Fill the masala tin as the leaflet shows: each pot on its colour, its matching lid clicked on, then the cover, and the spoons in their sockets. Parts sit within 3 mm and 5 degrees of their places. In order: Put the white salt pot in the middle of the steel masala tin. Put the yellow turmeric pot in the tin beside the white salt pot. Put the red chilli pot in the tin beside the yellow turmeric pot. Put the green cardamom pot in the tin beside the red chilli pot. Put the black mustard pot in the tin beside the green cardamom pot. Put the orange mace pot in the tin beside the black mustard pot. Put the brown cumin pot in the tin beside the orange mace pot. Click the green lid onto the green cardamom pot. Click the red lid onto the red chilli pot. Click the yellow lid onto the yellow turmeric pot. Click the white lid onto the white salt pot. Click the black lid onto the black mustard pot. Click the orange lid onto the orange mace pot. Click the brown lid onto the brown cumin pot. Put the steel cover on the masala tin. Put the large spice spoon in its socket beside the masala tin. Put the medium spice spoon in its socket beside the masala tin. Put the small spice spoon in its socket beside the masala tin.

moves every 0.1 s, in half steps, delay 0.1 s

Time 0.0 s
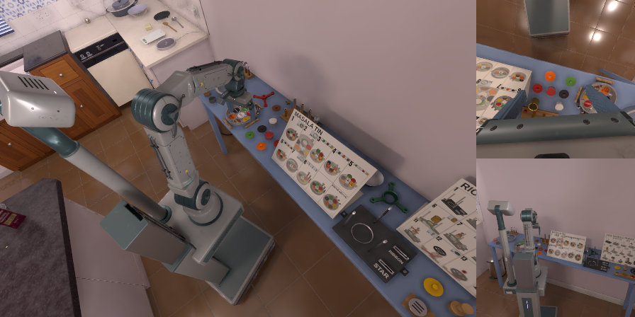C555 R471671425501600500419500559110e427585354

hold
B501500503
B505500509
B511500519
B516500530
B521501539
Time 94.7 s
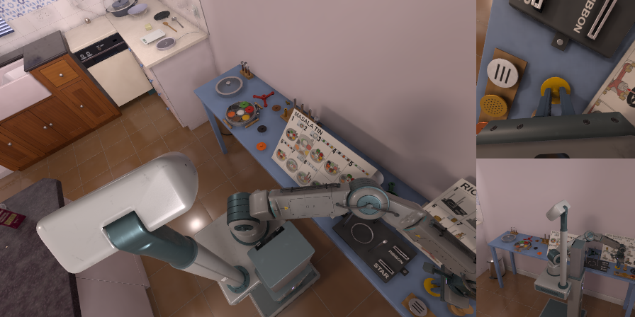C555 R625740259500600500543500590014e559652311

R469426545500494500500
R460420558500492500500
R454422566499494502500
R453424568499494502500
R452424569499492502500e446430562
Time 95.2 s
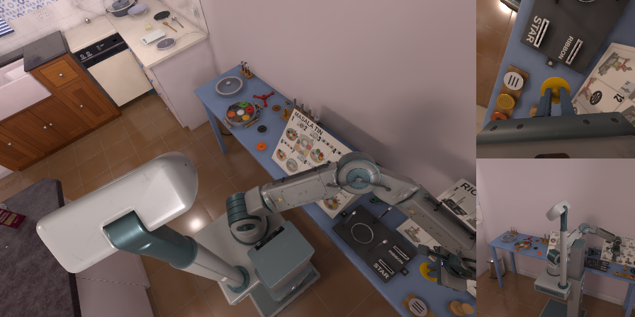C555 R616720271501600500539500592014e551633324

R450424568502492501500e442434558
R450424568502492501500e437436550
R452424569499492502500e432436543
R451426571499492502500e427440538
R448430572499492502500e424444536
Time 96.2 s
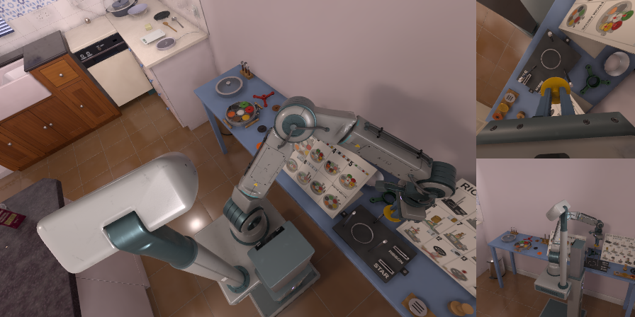C555 R589685311501600500525500597014e512600346

R436476590499490502500
R436482590500490500500e420472498
R436488590502490501500e425476492
R435492592501490503500
R435496592499490502500
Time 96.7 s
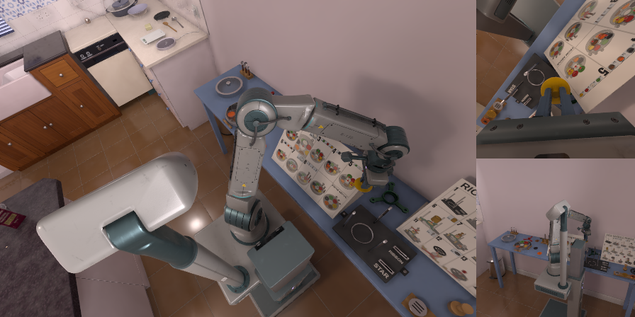C555 R571679335501600500515500599014e489591346

R435498592500490500500
R433500591500490500500
R434502590502490501500
R436504590502490501500
R435504592499490502500
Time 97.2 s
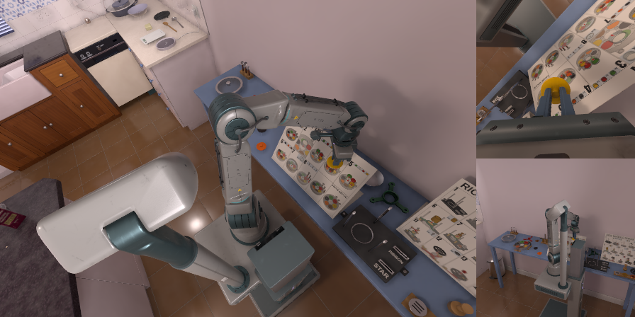C555 R554679360501600500506500600014e476586338

R435504592499490502500
R435504592502490501500
R436504590502490501500
R436504590500490500500
R435506592500490500500
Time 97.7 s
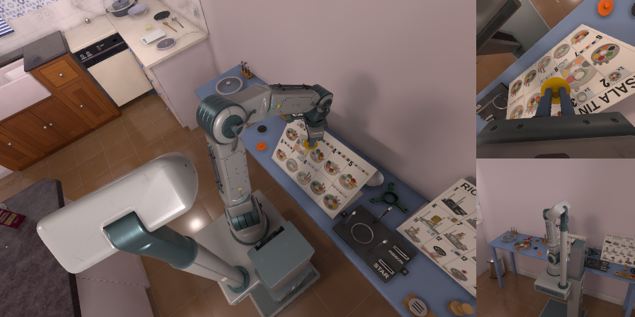C555 R537680385500600500497500600014e470587340

R435506592502490501500
R435504592502490501500
R435508592500490500500e466520550
R436516590500490500500e465526556
R437524589502490501500e468528556
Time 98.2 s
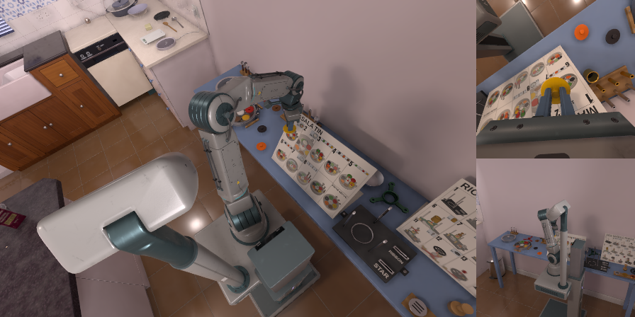C555 R519682410500600499488501599014e462591352

R440536583502490501500
R442546583502490501500
R442550583502492501500
R443552581500492500500
R444552579500490500500
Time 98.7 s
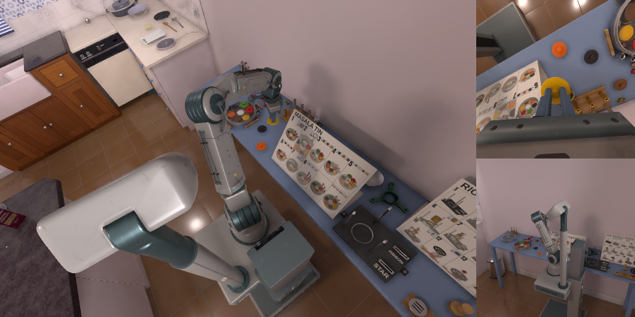C555 R503692433500600500479500598014e454600368

R443554581502490501500
R443554581502492501500
R443552581502492501500
R443552581502490501500
R443552581503490499500
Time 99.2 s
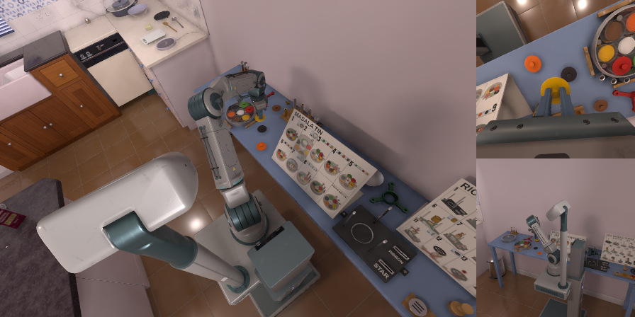C555 R488706455500600499471501596014e449614384

R446552580501492498500e482574551
R446552580500492500500
R447550578502492501500
R453546570502492501500
R462536554502494501500
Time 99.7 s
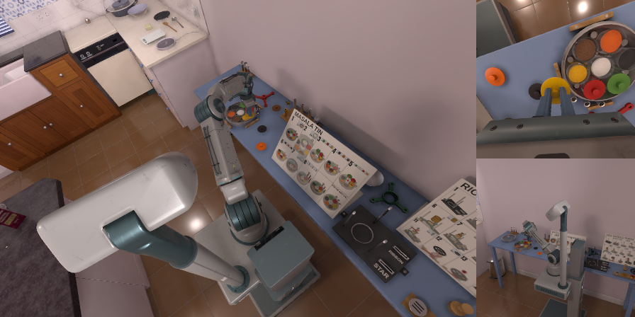C555 R473720477500600499463501593014e446634398

R473524538502496501500
R487510520
hold
hold
hold
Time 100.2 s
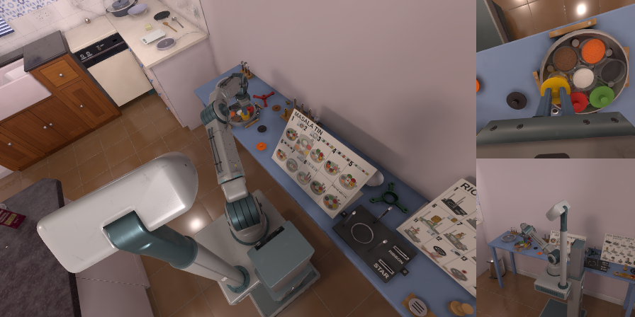C555 R466726485500600500460500592014e447644403

hold
hold
hold
R503498499
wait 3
R499500506
R498504512
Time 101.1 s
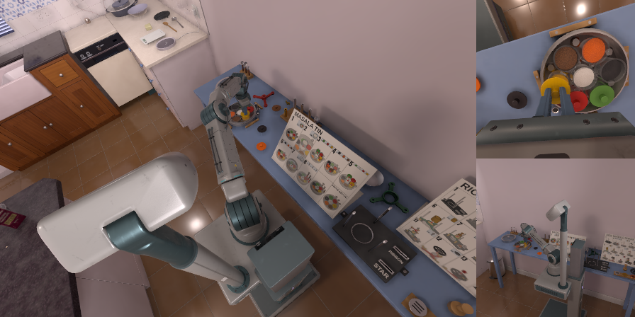C555 R467726485500600500460500592014e447644403

R498518508
R501530503
R500534500
R500532500
R500530500
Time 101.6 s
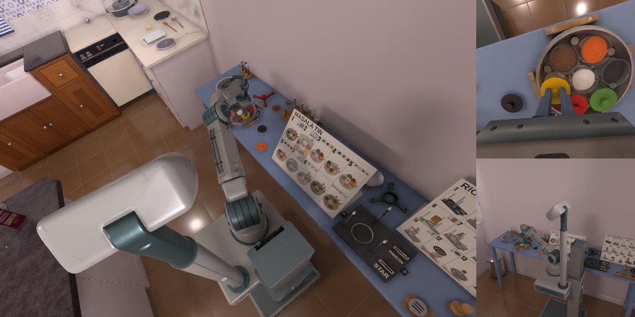C555 R466731487500600500460500592014e448648404

R501528498
R501530498
R500530500498500499500
hold
hold
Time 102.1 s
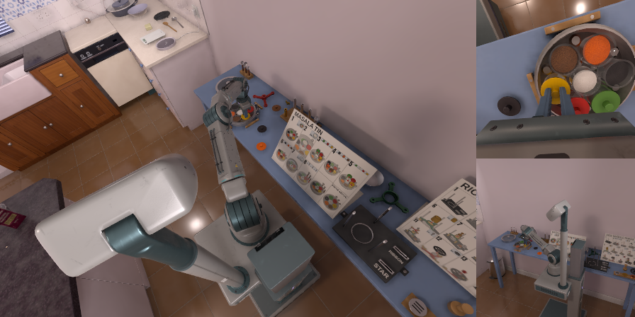C555 R466733487500600501460499592014e448649405

R500514500
R500502500
R500500500
R500500500500500500510
R500500500500500500504
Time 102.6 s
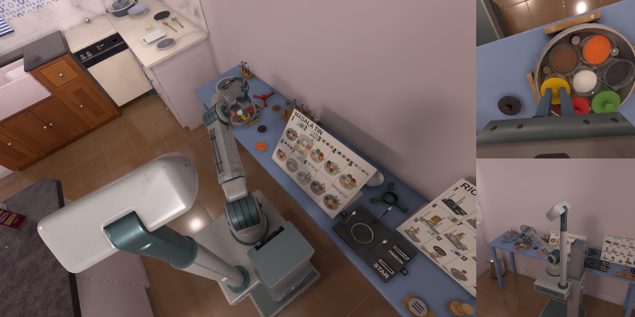C555 R466733487500600500460500592014e448649405

R500496500
R500480500
R503460499
R521452495
R544454490500500500516
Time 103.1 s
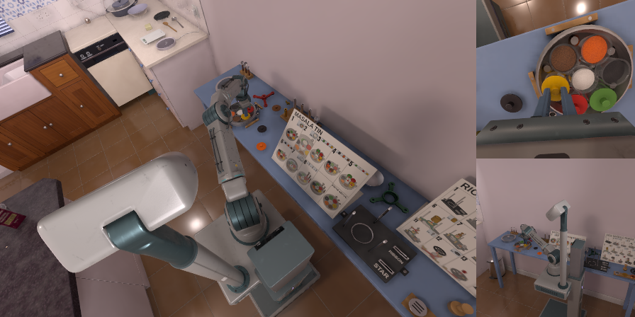C555 R467729487500600500460500592018e448647404

R573464482
R593470475e534472496
R604474471
R604478467
R605478465
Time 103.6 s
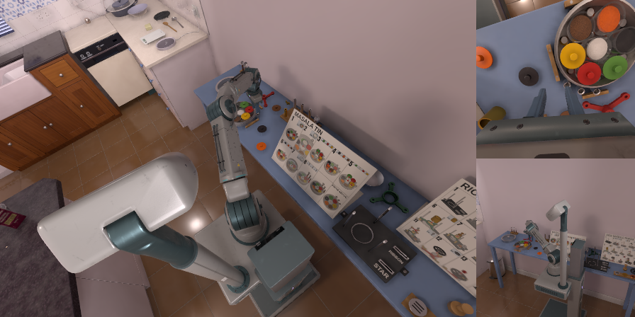C555 R486719482500600500460500592034e456639402

R604478462
R601478459
R600478456
R599478455
R598478452
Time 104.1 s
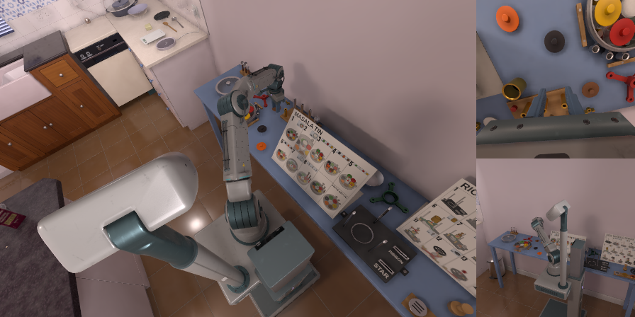C555 R514713471500600500460500592034e469632399

R595478449
R594478446e543486487
R594478443e543488487
R593482441e544488485
R591484440
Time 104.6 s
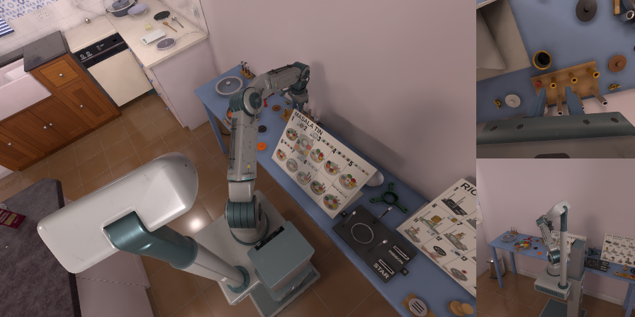C555 R540707457500600500460500592034e481627395

R588492436
R584510436
R578532439
R564562448
R551582455
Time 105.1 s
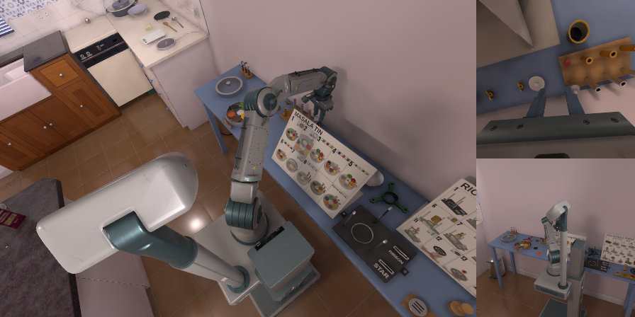C555 R563708440500600500460500592034e494626391

R541588461
R536582467
R527566476
R517544484
R509522491
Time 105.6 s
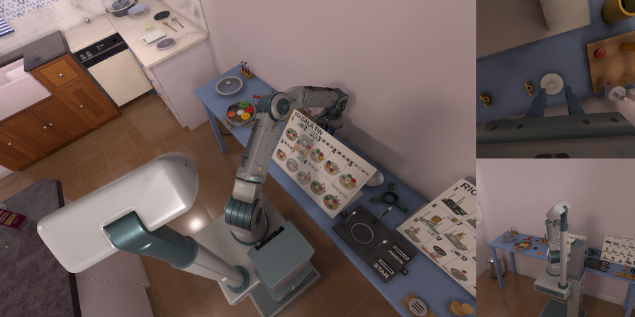C555 R574730430500600500460500592034e504634392

R502506496
hold
hold
R500518500500500500496
R503536499
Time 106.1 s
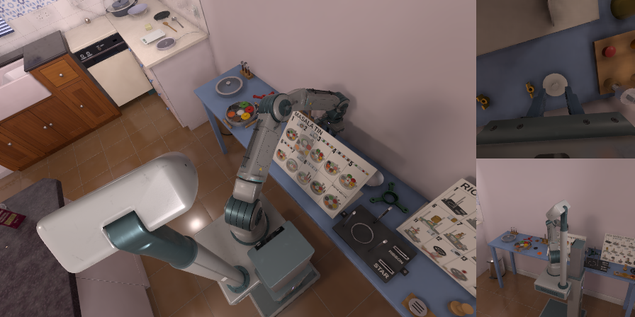C555 R575733429500600500460500592034e505635392

R503542499
R503532499
R501518498
hold
hold
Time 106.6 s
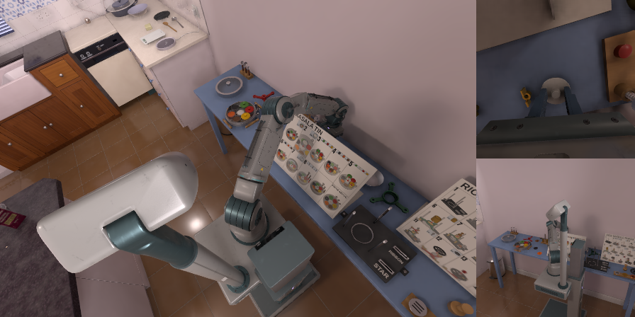C555 R576741429500600500460500592030e507640394

R500498500500500500476
hold
R500500500
hold
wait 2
R500482500e490494502
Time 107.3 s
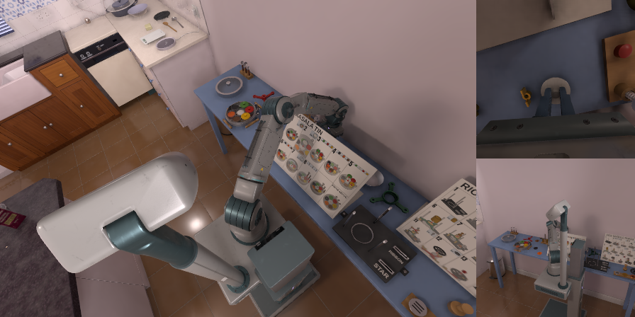C555 R576741429500600500460500592014e508640394

R498464499
R500442496
R501428489
R501414480
R501408473
